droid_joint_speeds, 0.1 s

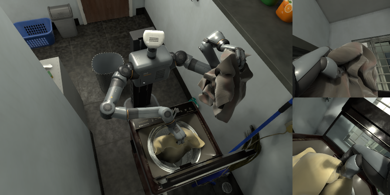R joints 78 58 -77 120 32 -62 82, 613 -3 1034, 32 11 -94, 91 24 33, 0, tips 17 32 124, 24 49 125, 6 49 125, -12 46 119. L joints 68 55 6 128 35 -90 66, 472 229 1517, 86 -37 -35, -47 -36 -80, 1, tips 19 -44 120, 25 -64 125, 6 -61 126, -13 -56 122. Torso joints 616. Base. Camera 816 -377 2153, -44 21 -87, 36 93 5

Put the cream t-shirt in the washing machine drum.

[-0.28, -0.32, -0.20, -0.34, -0.14, 0.06, -0.03, 1.00, 0.000, 0.000, 0.000, 0.000, 0.000, 0.000, 0.000, 0.000, 0.000, 0.000, 0.000, 0.000, -0.17, -0.04, 0.06, 0.13, -0.04, 0.01, 0.01, 1.00, 0.000, 0.000, 0.000, 0.000, 0.000, 0.000, 0.000, 0.000, 0.000, 0.000, 0.000, 0.000, 0.044, 0.000, 0.000, 0.00]
